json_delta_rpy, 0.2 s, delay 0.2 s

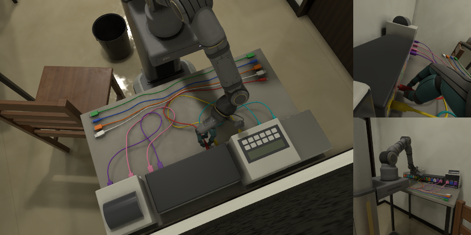R 531 -32 53, 50 -12 -86, -23 -97 0, 1, tips 12 30 104, 13 49 106, 6 38 53. Base. Camera 732 -175 974, -34 9 -94, 37 93 -5

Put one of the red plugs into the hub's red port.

{"arm": {"position": {"x": -1.1, "y": -0.1, "z": 0.2}, "rotation": {"roll": 0.4, "pitch": -0.5, "yaw": 0.7}, "grip": 0.04, "thumb": {"thumb_x": -0.4, "thumb_y": -3.6, "thumb_z": 0.5}, "index": {"index_x": -0.5, "index_y": 2.6, "index_z": 0.5}}}
